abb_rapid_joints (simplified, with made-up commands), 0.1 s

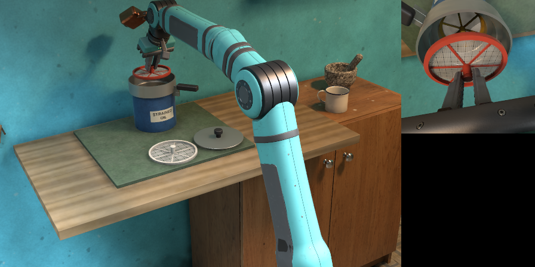R joints -20 17 71 3 62 -5, 883 310 226, 45 21 -87, -42 91 0, 16. Base. Camera -861 366 827, 89 -11 -44, -14 -99 -4
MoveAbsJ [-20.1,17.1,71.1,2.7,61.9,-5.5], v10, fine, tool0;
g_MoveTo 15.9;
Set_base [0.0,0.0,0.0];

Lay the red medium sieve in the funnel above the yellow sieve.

MoveAbsJ [-20.1,17.1,72.3,2.7,60.7,-5.5], v50, fine, tool0;
g_MoveTo 0.2;
Set_base [0.1,0.1,0.0];
